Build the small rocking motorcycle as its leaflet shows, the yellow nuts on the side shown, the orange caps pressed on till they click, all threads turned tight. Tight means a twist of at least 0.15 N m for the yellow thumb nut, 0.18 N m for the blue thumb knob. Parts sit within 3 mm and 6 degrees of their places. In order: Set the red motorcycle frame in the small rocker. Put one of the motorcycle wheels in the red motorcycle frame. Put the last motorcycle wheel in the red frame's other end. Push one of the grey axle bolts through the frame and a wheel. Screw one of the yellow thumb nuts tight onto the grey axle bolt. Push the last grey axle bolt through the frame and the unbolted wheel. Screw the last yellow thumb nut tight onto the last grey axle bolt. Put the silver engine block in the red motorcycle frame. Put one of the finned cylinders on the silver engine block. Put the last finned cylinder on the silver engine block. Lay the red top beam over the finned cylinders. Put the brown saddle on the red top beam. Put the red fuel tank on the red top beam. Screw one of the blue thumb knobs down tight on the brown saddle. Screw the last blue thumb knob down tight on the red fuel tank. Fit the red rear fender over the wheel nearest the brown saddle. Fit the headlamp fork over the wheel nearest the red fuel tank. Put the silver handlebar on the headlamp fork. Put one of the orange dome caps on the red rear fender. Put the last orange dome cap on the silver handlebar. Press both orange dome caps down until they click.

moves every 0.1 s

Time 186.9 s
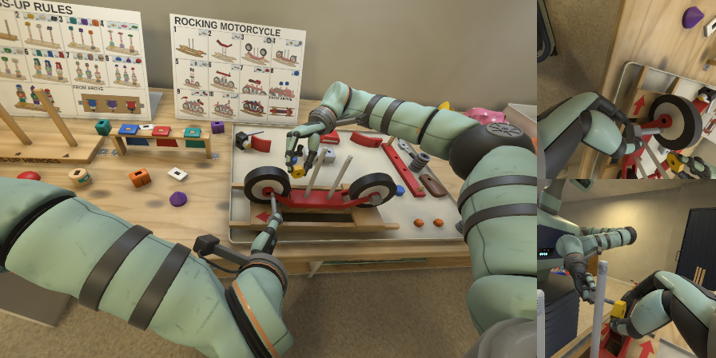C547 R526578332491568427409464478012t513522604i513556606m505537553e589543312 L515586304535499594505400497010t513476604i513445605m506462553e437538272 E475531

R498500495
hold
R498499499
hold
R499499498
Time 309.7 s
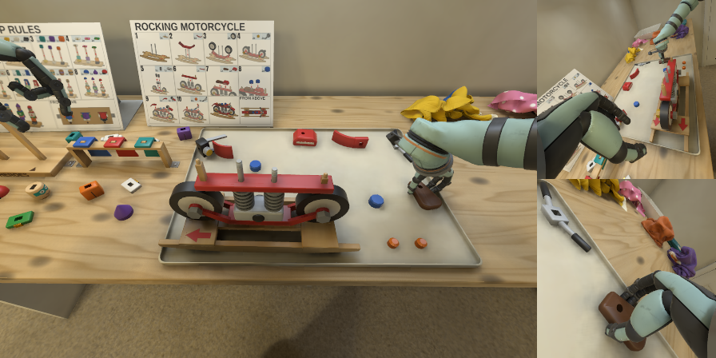C549 R596607336500600500598500519038t513513605i518564605m504565606e608528275 L427541314524594475429500430023t513485604i512437605m506464562e374523245 E500531

Rt500499500i500494500
Ri500495500
Rt500505499i499498499m500497499
Rt501512498i499496499m500495499
Rt501517497i499494498m500494498
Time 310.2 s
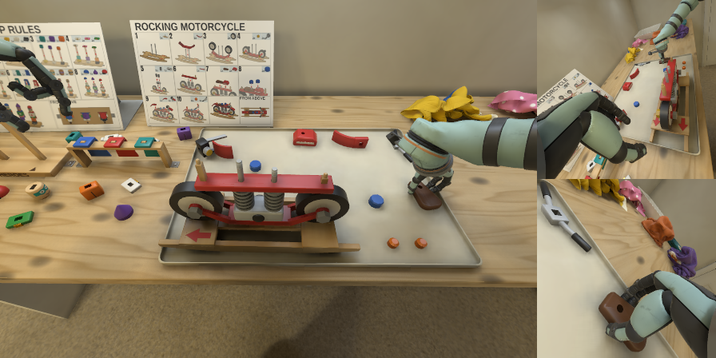C549 R596607336500600500598500519036t513514604i518561605m504564605e608528275 L427541314524594475429500430023t513485604i512437605m506464562e374523245 E500531

Rt501514497i500492498m500495499
Rt501514498i500491498m500494499
hold
hold
R500496499
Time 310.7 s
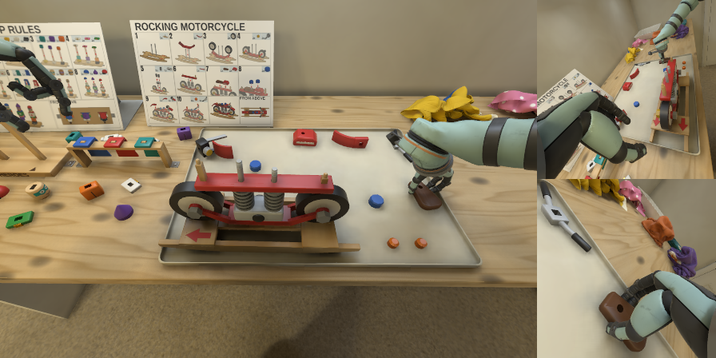C549 R596607336500600500598500519035t513515605i518561605m504563605e608528275 L427541314524594475429500430023t513485604i512437605m506464562e374523245 E500531

R500491499
R499482498500499500500
R497473498500497500500
R492464497500491500500
R487457495500485500500
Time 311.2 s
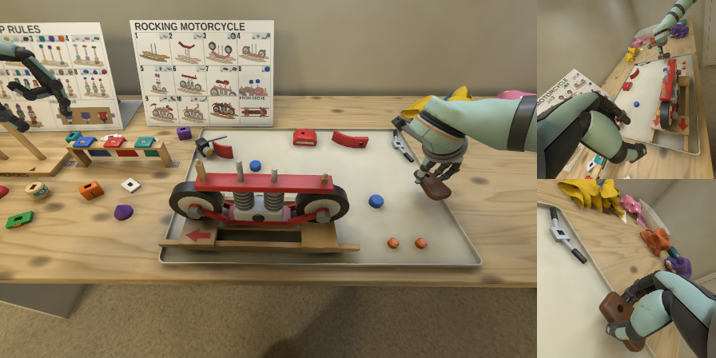C549 R594596335500600500597500526035t513515605i518561605m504563605e610522271 L427541314524594475429500430023t513485604i512437605m506464562e374523244 E500531

R481454494500479500500
R477453493499475500500
R476452493499473500500
R476452493500472501500
R475454493500472501500
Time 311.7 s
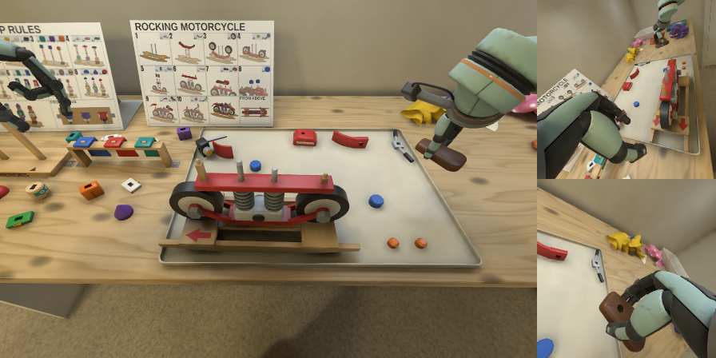C549 R580568332500600501570500571034t513515605i518561605m504563605e614512261 L427541314524594475429500430023t513485604i512437605m506464562e374523245 E500531

R475458493500473500500t500514497m500495499
R475467493499473500500
R475477492499473500500
R476487493500472501500
R476495493500472501500
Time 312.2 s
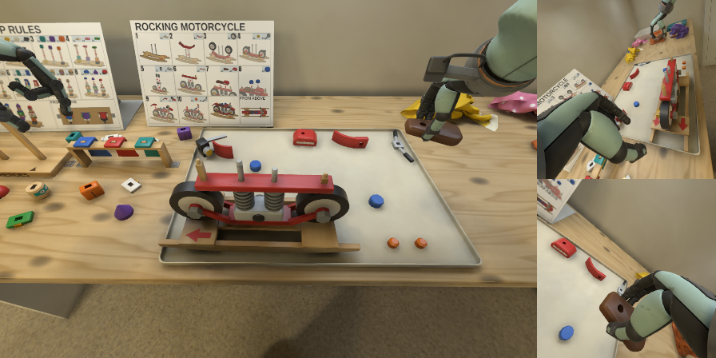C549 R566555328500600500524500597034t513515604i518561605m504564605e616509255 L427541314524594475429500430023t513485604i512437605m506464562e374523245 E500531

R475499492500473501500
R475500492500473501500
R474499492499474501500
R472499492499477501500
R466499491500485501500
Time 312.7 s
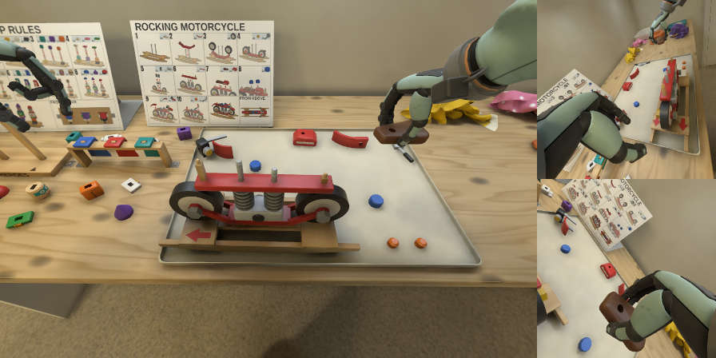C549 R550555324500600500478500597034t513515604i518561605m504564605e616510256 L427541314524594475429500430023t513485604i512437605m506464562e374523245 E500531

R459500489500493501500
R452499487500502501500
R448498485500509501500e462481527
R446497484500512500500
R446496485500512500500
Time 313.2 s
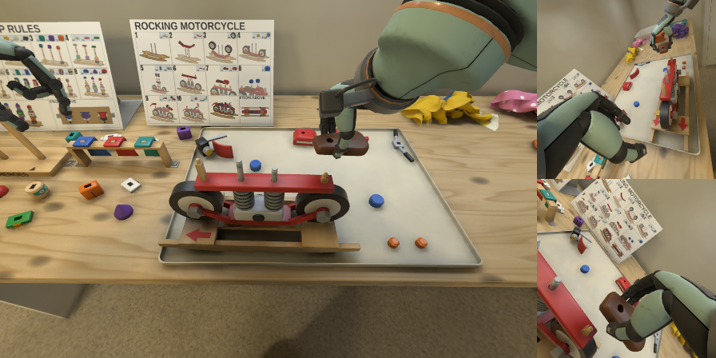C549 R523554317500600500488500599034t513515604i518561605m504564605e599502268 L427540314524594475429500430023t513485604i512437605m506464562e374523245 E500531

R450497486500511501500
R458500487500510501500
R471504490500507501500
R483507494500503501500
R494507497500501500500
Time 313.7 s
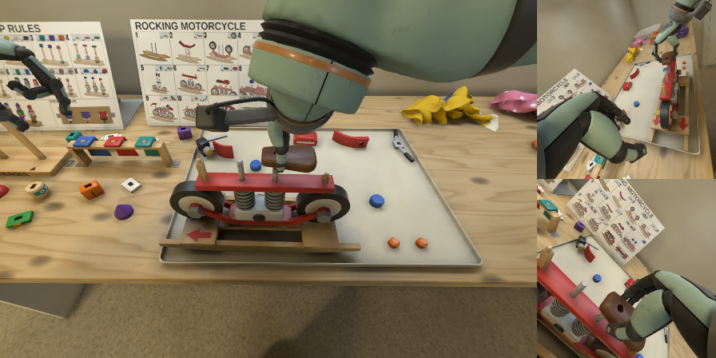C549 R505557312500600500501500600034t513515604i518561605m504564605e578497276 L427540314524594475429500430023t513485604i512437605m506464562e375523245 E500531

R500505499
R501502499
hold
hold
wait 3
R502498499
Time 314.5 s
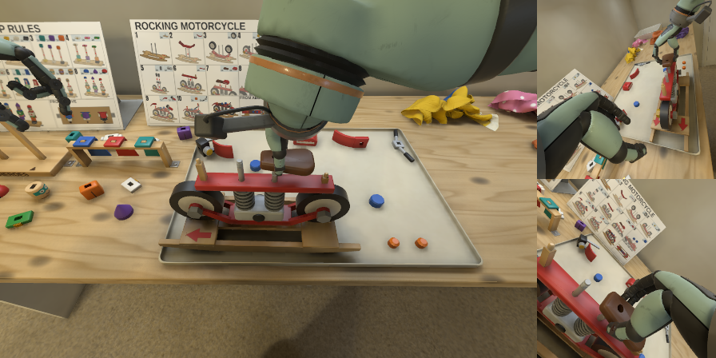C549 R505558312500600500501500600034t513515604i518561605m504564605e577497277 L427540314524594475429500430023t513485604i512437605m506464562e375523245 E500531

hold
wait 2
R501499499
R501500499500501499500
R501501498501501498500
R500501498501500497500
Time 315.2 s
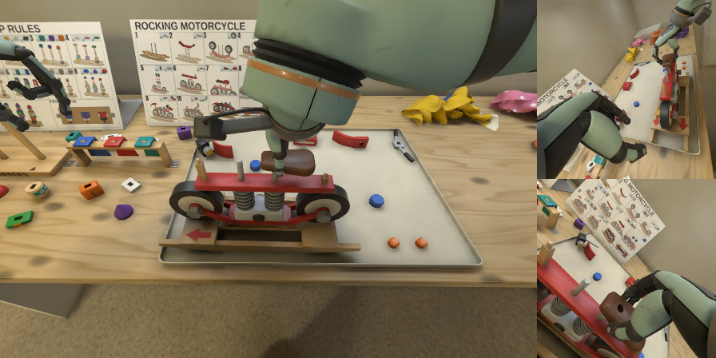C549 R505559312501600500502500600034t513515604i518561605m504564605e577497277 L427540314524594475429500430023t513485604i512437605m506464562e375523245 E500531

R500502498
R501503499500501499500
R501504499
R501504499
R501503499
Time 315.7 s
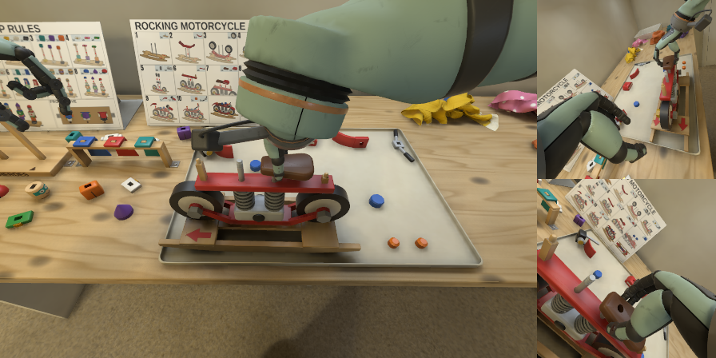C549 R505561312504600500503500600034t513515604i518561605m504564605e575497278 L427540314524594475429500430023t513485604i512437605m506464562e375523245 E500531

R501502499
hold
R501499498
hold
hold
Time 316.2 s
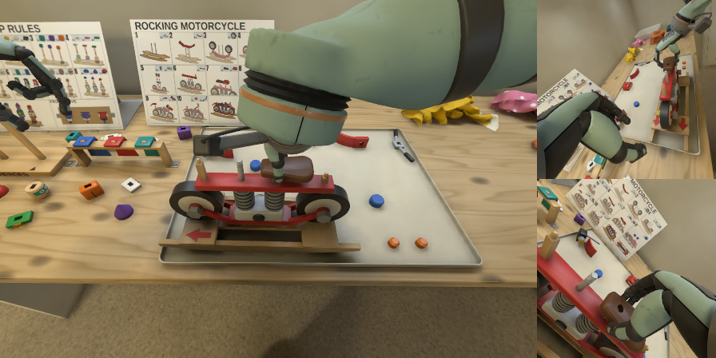C549 R505562312504600500503500600034t513515604i518561605m504564605e575498278 L427540314524594475429500430023t513485604i512437605m506464562e375523245 E500531

hold
R501501499
R501504499499499499500
R501508499
R501510500
R501508500
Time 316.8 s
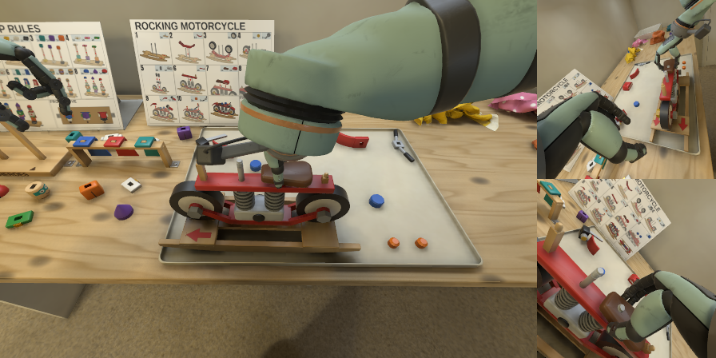C549 R505566312505600499502501600034t513515604i518561605m504564605e574499280 L427540314524594475429500430023t513485604i512437605m506464562e375523245 E500531

R501504499
hold
R501499499
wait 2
Rt500507499i500496499m500497499
Rt500501500i500499500m500499500
Rt500499500i500501500m500501500
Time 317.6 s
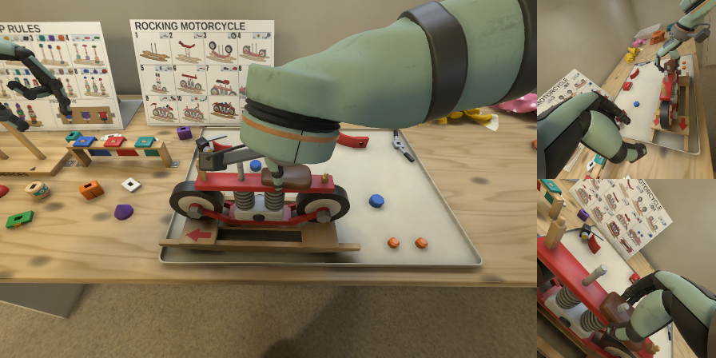C549 R505567312505600499502501600036t513514604i518561605m504564605e574500280 L427540314524594475429500430023t513485604i512437605m506464562e375523245 E500531

Rt500499500i500502500m500502500
Rt500498500i500503500m500503500
Rt500498500i500503500m500503500
Rt500493500i500508500m500507500
Rt500494500m500505500
Rt500496500
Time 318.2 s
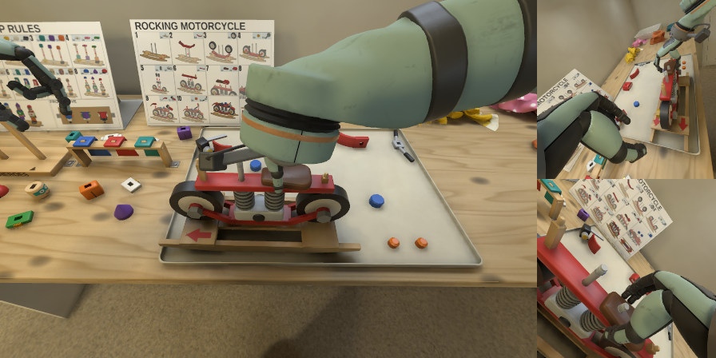C549 R505567312505600499502501600047t513509605i518568605m503570605e574500280 L427540314524594475429500430023t513485604i512437605m506464562e375523245 E500531

hold
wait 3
R501498499
R501494499
R501488499
R501480499
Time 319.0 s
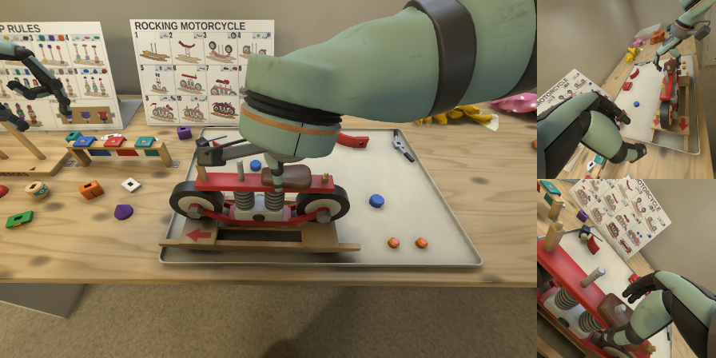C549 R505565312504600499502500600052t513507605i518571605m503571605e574499279 L427540314524594475429500430023t513485604i512437605m506464562e375523245 E500531

R501473498
R501467498
R501464499
R501468499
R501476499
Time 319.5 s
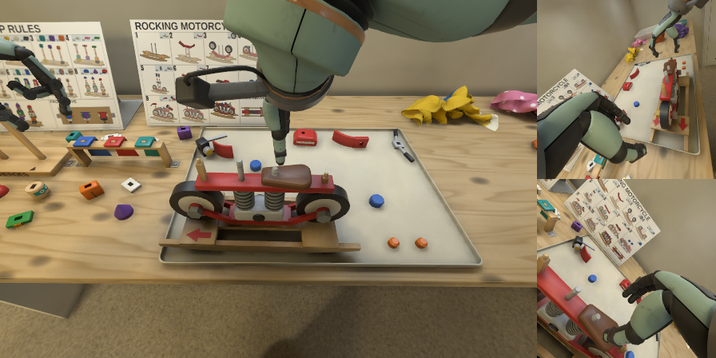C549 R505549312504600499502501600052t513507605i518571605m503571605e576493274 L427540314524594475429500430023t513485604i512437605m506464562e375523245 E500531

R501484499
hold
hold
R501499499
hold
B501504500
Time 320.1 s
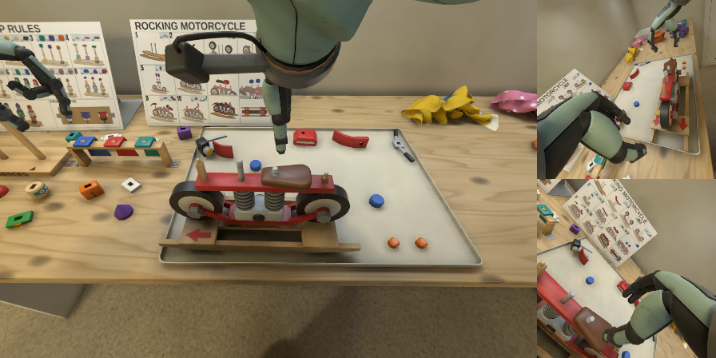C549 R505545312504600499502501600052t513507605i518571605m503571605e576491272 L427540314524594475429500430023t513485604i512437605m506464562e375523245 E500531

B504516499
B508531499
B511542498
B512546498
B511543499
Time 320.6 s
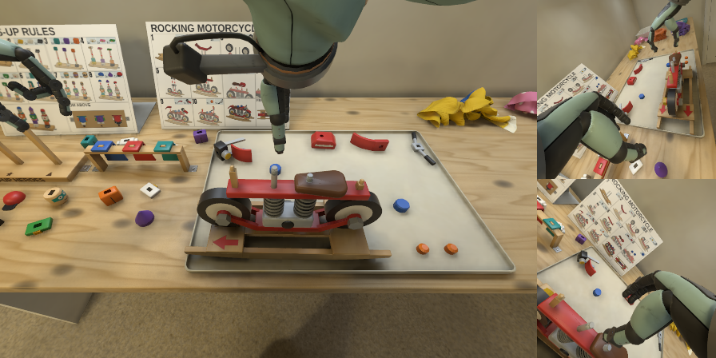C549 R505545312505600499502501600052t513507605i518571605m503571605e576491272 L426541314524594475429500430023t513485604i512437605m506464562e375523245 E500531

B509533499
B505518499
hold
hold
hold
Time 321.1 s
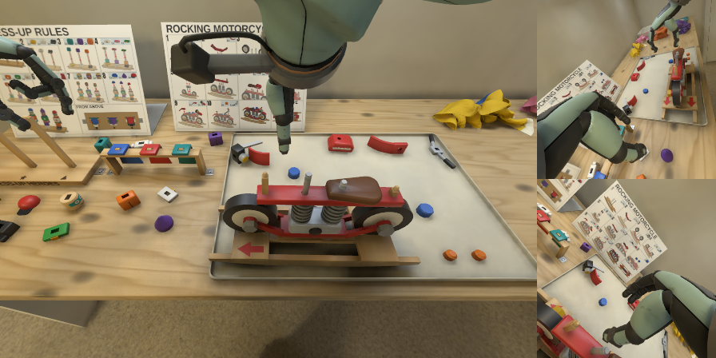C549 R506545312504600500502500600052t513507605i518571605m503571605e576491272 L428540314524594476429500430023t513485604i512437605m506464562e374523245 E500531

hold
hold
hold
hold
hold
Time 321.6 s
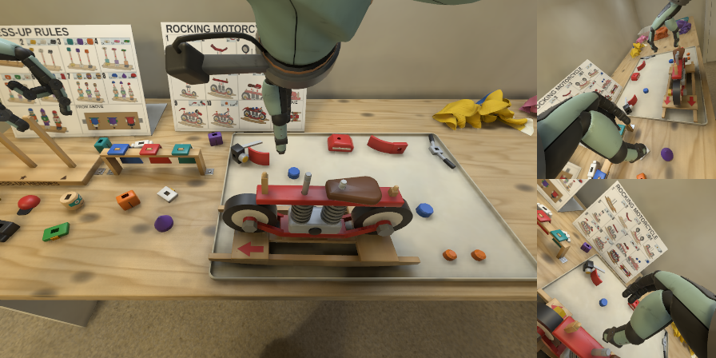C549 R505545312505600499502501600052t513507605i518571605m503571605e576491272 L427541314524594475429500430023t513485604i512437605m506464562e375523244 E500531

hold
hold
Re497495496
Re493484486
Re489478480
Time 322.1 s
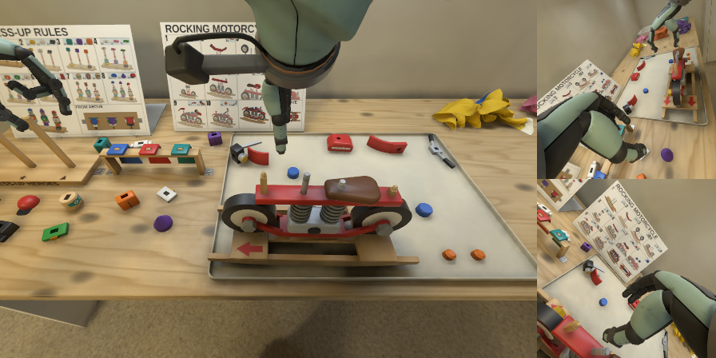C549 R505545312505600499502501600052t513507605i518571605m503571605e574487269 L427540314524594475429500430023t513485604i512437605m506464562e375523244 E500531

Re486477478
Re484479477
Re482482477
hold
Re495497497
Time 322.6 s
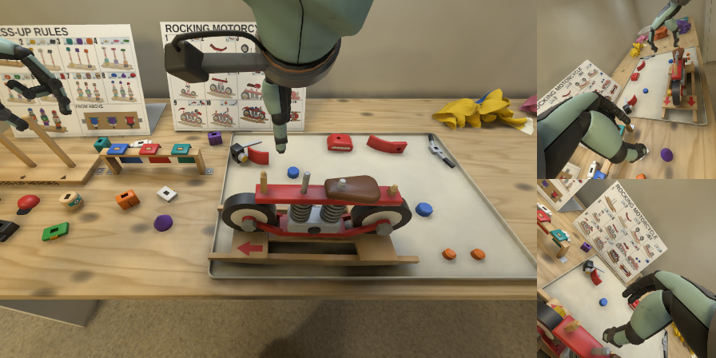C549 R505545312504600499502501600052t513507605i518571605m503571605e567477257 L427540314524594475429500430023t513485604i512437605m506464562e375523245 E500531

hold
hold
hold
R505503504500498500500t500496500i500504500m500504500e506507509
R510508511500496501500t500493500i500507500m500507500e515514518
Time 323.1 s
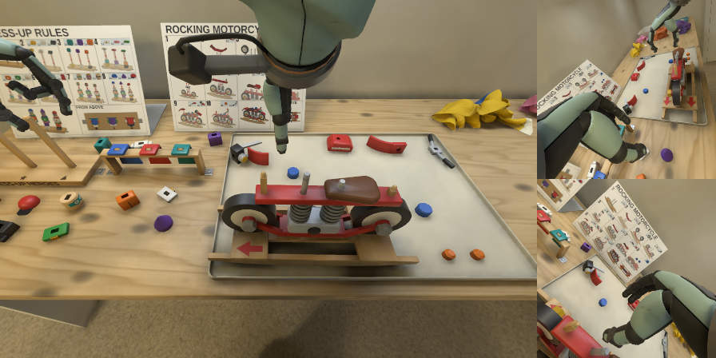C549 R506546313505600499501501600053t513506605i518572605m503572605e568478258 L427540314524594475429500430023t513485604i512437605m506464562e375523245 E500531

R517514521500493501500e525525527
R523521530500491501500e532534531
R528526537500489502500e532536527
R530528539501487502500
R530528539501487502500
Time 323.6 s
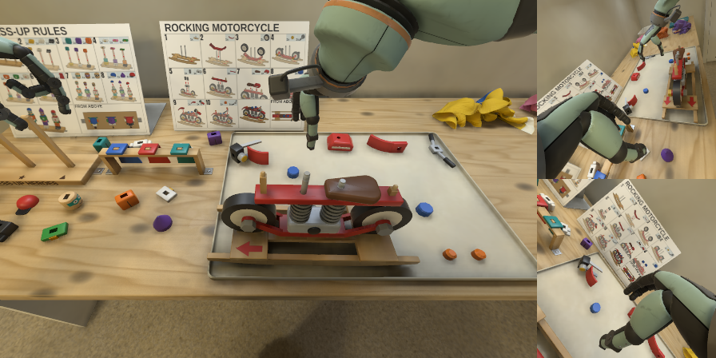C549 R518558330502600500482501598065t513500605i518578605m503578605e584493271 L427540314524594475429500430023t513485604i512437605m506464562e374523244 E500531

R530528539500489502500
R530529540
R531529541501500501500
R530529541501506501500
R530529540501512501500
